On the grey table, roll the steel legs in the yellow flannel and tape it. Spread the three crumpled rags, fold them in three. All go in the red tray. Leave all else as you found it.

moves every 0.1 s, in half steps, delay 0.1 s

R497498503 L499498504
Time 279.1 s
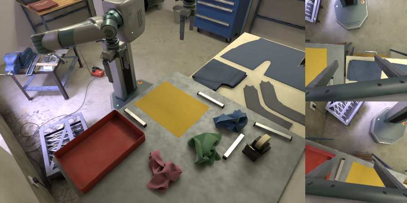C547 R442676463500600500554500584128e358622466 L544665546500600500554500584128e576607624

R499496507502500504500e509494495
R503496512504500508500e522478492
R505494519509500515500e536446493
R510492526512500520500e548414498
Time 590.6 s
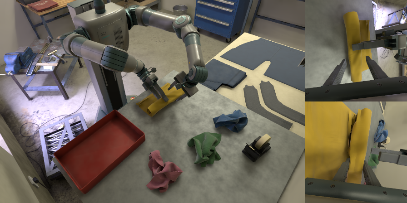C547 R505717445558553438536415462043e449623427 L517704448464585538442447562069e532630506

L496498502
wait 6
L500498503
hold
hold
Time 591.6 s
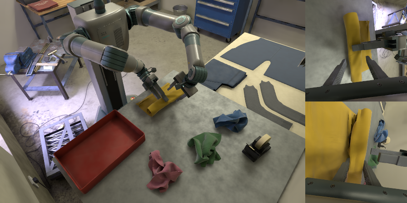C547 R505716445558553438536415462043e449623427 L516704448464585538442447562069e531630506

L497498503
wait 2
L495504506
L490512510
L485526516
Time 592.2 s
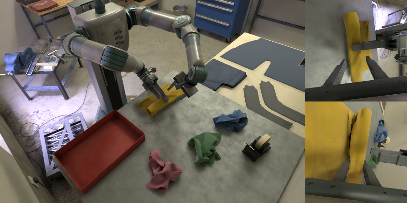C547 R505716445558553438536415462043e449623427 L516704449464585538442447562069e532630506

L481534521
L478540524
L477540522
L478538521
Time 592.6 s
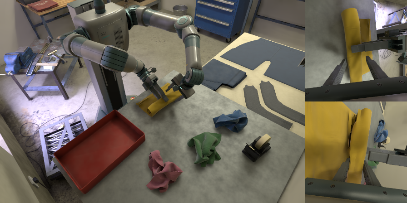C547 R506717445558553438536415462043e449623427 L514710452464585539442447562069e534632508

L481534518
L485528516
L487520513
L492510509
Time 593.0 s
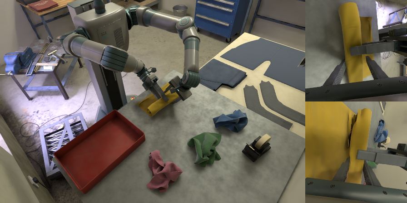C547 R505717445558553438536415462043e449623427 L511717454464585539442447562069e537635511

hold
hold
hold
L499498502500500500484
hold
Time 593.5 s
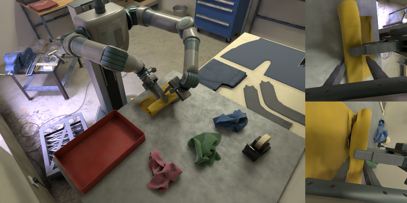C547 R505717445558553438536415462043e449623427 L510717455464585538442447562067e537635511

hold
hold
L496498502500500500489
hold
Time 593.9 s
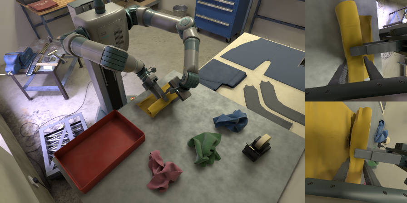C547 R505716445558553438536415462043e449623427 L511717455464585538442447562054e537635511

hold
hold
L495496503499500502490
L495496503499500502490e497500495
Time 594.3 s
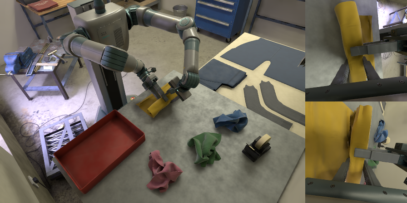C547 R505716445558553438536415462043e449623427 L511718455464585538441447562044e537635511

R500498500 L496496505500502500490
L496496505502502501490
L495496503502502501490
hold
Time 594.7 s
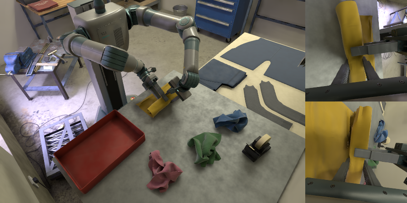C547 R505716445558553438536415462043e449623427 L511718455464585538441448562043e537634511

hold
hold
R501496498500500500510
R503494497500500500519
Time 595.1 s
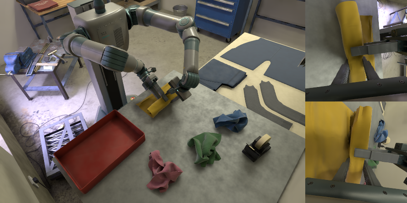C547 R505716445558553438536415462044e449623427 L511718455464585538441448561043e537634511

R503492497
R501492498500500500509
R503490497
R503494497
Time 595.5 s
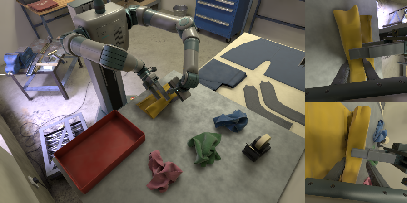C547 R506715444558553438536415462071e448622427 L510718455464585539442447562043e536634510

hold
hold
hold
hold
hold
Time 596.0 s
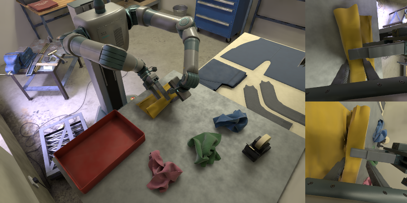C547 R506714444558553438536415461072e448621427 L510718455464585539442447562043e537634511

R492496507
R486496514
R474496526
R467496535
R462494538505500504500e507498508
